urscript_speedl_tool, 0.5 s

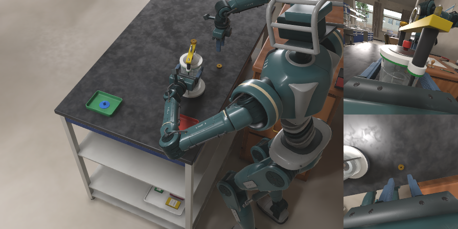R 198 1276 1522, 1 100 1, 42 -1 91, 36. L 55 1267 1373, 41 -1 91, 91 0 -41, 89. Base. Camera 1415, -2 76 65, 100 3 0

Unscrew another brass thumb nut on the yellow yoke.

speedl(in_tool([0.042, -0.081, -0.207, 0.00, 0.00, 1.58]), a=5) # right
rq_move(171) # right
speedl(in_tool([0.000, 0.000, 0.000, 0.00, 0.00, 0.00]), a=5) # left
rq_move(70) # left
set_base([0.000, 0.000, 0.000])
